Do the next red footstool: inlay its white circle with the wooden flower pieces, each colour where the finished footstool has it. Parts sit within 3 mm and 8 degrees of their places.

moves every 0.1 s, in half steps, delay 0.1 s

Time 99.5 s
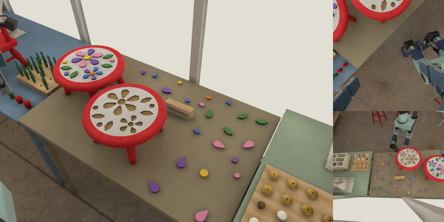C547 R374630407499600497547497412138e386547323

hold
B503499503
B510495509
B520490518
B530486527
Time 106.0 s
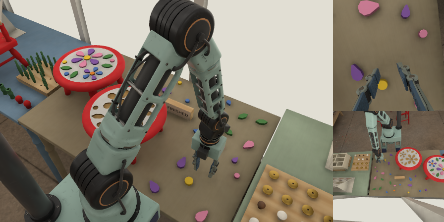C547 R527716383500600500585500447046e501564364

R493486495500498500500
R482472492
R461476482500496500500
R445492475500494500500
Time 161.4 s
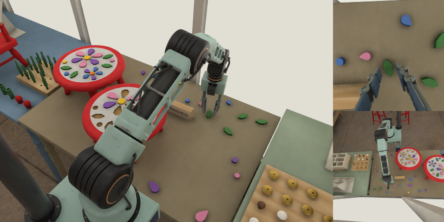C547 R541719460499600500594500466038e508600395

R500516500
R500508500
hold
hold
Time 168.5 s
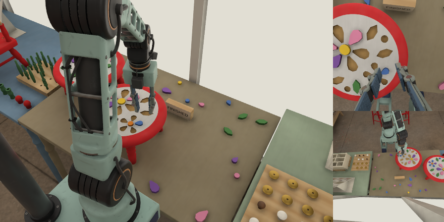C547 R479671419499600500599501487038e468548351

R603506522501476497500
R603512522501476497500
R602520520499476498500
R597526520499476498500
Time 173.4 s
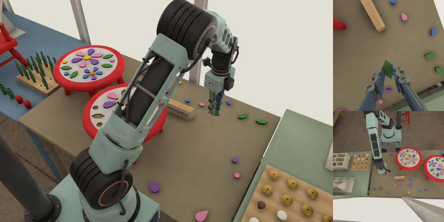C547 R535685433501600501569499573022e502566367

R405450492498478501500
R399460491498478501500
R394470489498478501500
R392478490498478501500
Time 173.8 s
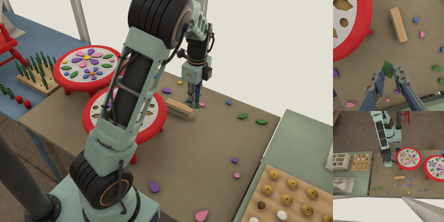C547 R516676431501600501557499582022e492558362

R391486491499478503500
R390490489499478503500
R390494489498478501500
R390498489498478501500
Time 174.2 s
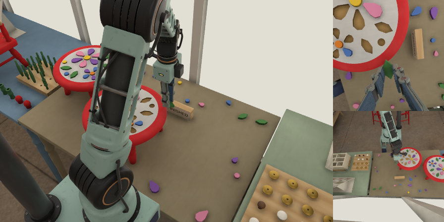C547 R489673428501600500540499591022e479552357

R391500491499478503500
R392500490501478502500
R390502489501478502500
R391502491498480501500
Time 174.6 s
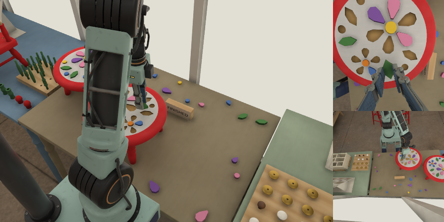C547 R464674426501600501524499597022e472550356

R391502491498480501500
R392504490501480502500
R395506491501484502500
R405510492499488503500
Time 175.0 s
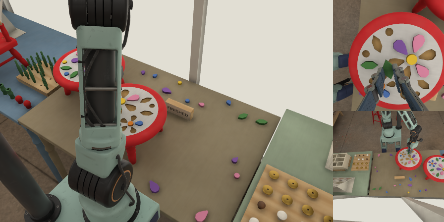C547 R440674424501600500510500599022e466550359

R426516494499490503500
R451520494501492502500
R478516498
R493514499
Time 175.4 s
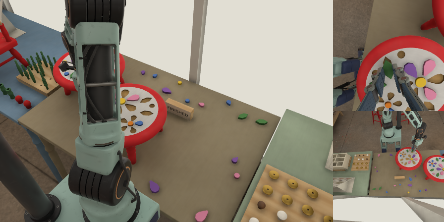C547 R429678423501600500505500600022e464552365

hold
hold
hold
hold
R502504499
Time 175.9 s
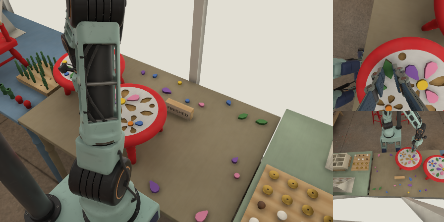C547 R429679423500600500505500600022e464552365

R502510499
R500512500
R500512500
R500512500
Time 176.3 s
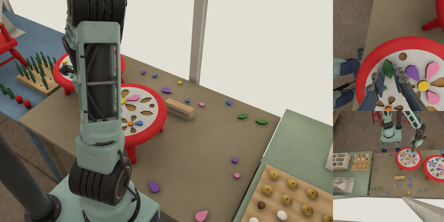C547 R429681423500600500505500600022e464553367

R500510500
R500508500
R500508500
hold
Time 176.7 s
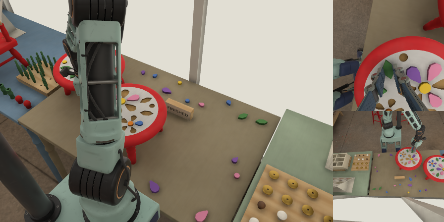C547 R429683423500600500505500600022e464554368

hold
R500502500498500501510
R500502500498500501506
hold
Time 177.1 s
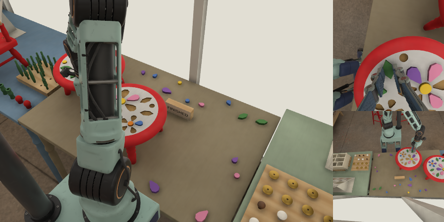C547 R429684423500600500505500600028e464554368

hold
R503498501
R507488505
R516478512500502500508
R539474526
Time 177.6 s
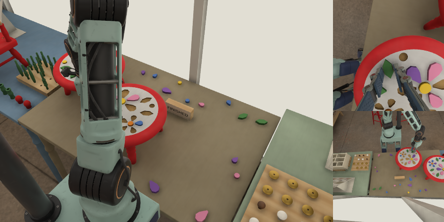C547 R430682423500600500505500600028e465553367

R566474542500504500500
R581478554500506500500
R586486558500508500500
R588492557499512498500
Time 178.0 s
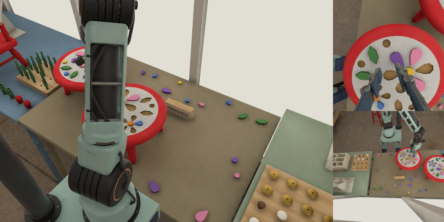C547 R445676433499600500509500600036e472555368

R588494557499514498500
R587496560502512499500
R589498559502512499500
R589498559502512499500
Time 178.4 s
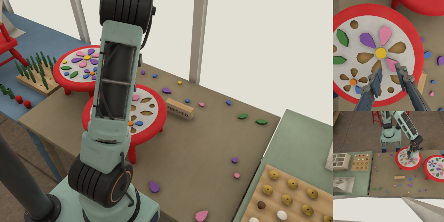C547 R464675446499600499518501598036e479560374

R589500559502514499500
R589502559501514497500
R589504559501512497500
R587512560502512499500
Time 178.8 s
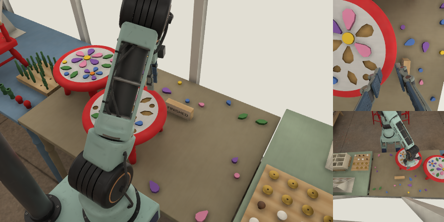C547 R484675459500600499528501596036e487568382

R586518558502514499500
R584530555502514499500
R579542553502512499500
R571560548502512499500
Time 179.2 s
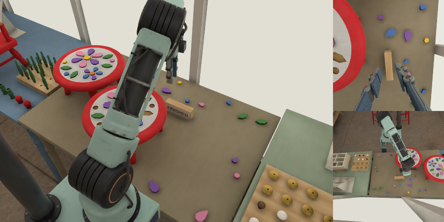C547 R503680472500600499537501593036e495582392

R556576540502514499500
R538590527502514499500
R524598519502512499500
R517598514504510498500
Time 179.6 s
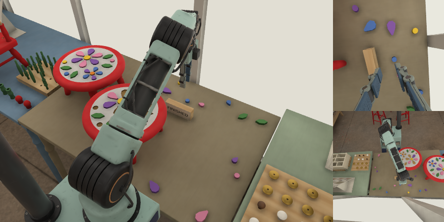C547 R514698479499600499547501588036e499598400

R513592511504508498500
R509572509502506499500
R507548505
R504528503
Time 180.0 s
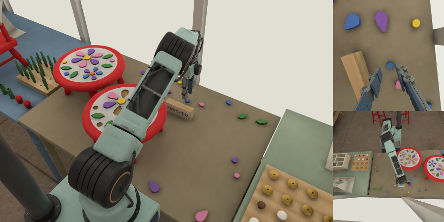C547 R517716481499600499551501586036e500609404

R500514500
R500506500
R500502500
hold
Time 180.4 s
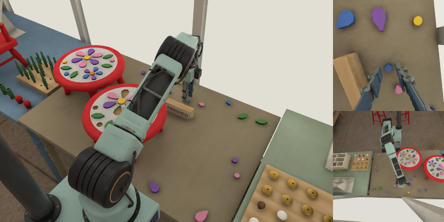C547 R518719482500600500551500586036e500610404

hold
R500510500
R498518501
R498518501
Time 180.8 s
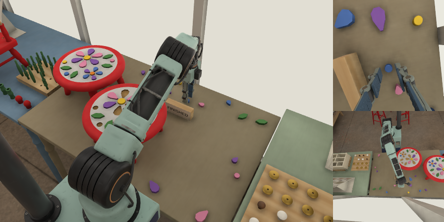C547 R517721481500600500551500586036e500612405

R500508500
hold
hold
hold
R500500500500502500464
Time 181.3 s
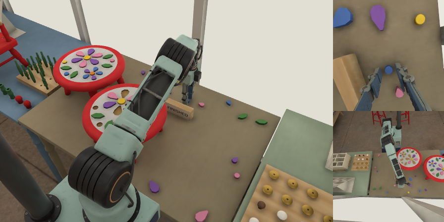C547 R517722481500600500551500586036e500612405

hold
hold
hold
hold
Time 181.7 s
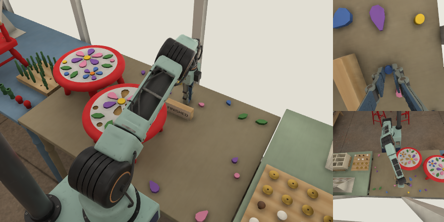C547 R517722481500600500552500585020e500612405

hold
hold
hold
R498484501
R497464499
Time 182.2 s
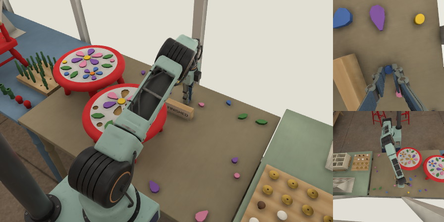C547 R517722481500600500552500585019e500612405

R494438494
R490418490
R487402489
R483398486
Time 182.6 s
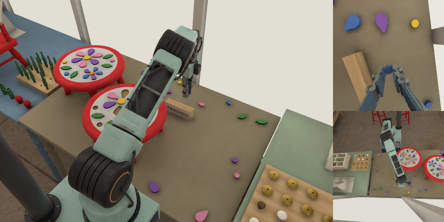C547 R516707480500600501552499585019e499599400

R480398484
R472404479
R460414467e485432460
R445426457e480430454
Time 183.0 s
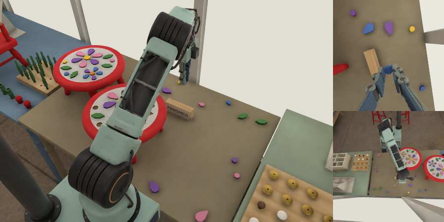C547 R510685476500600501552499585019e495583392

R435442447e471428450
R429458441e466434450
R423470437e466440450
R420480436
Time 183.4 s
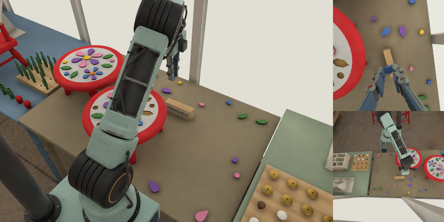C547 R496673464500600501552499585019e488567381

R419490435498502501500
R416494434
R418498433
R418500433
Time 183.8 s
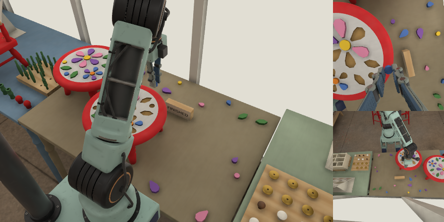C547 R477671449501600501553499585019e479557370

R416502434
R419502435
R419504435
R420506436
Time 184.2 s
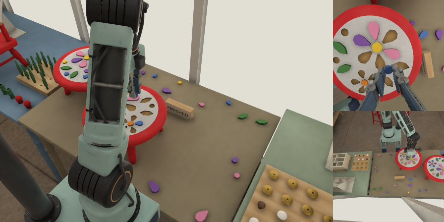C547 R459671434501600501553499585019e470551361

R419510435
R418512433
R424516439498502501500
R435522447
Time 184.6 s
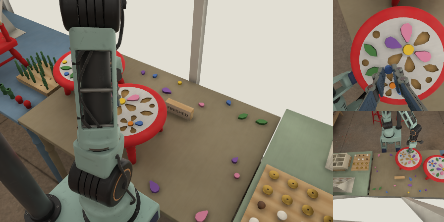C547 R441674420501600501553499585019e463548354

R450524461
R467520477
R485514490
R497510495
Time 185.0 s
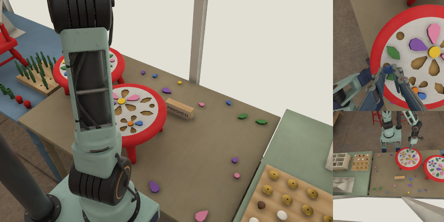C547 R432678413500600500554500584019e461548355

R501506497
hold
hold
hold
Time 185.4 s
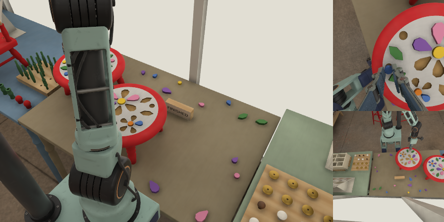C547 R432679412500600500554500584019e461549356

R501504502
R501510502
R501512502
R500512500
R500510500
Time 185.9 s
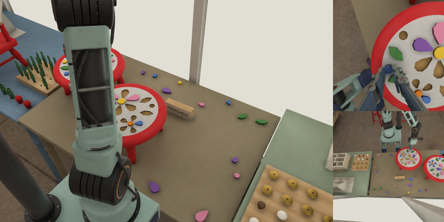C547 R432681412500600500554500584019e461549358

R500510500
R500510500
R500512500
hold
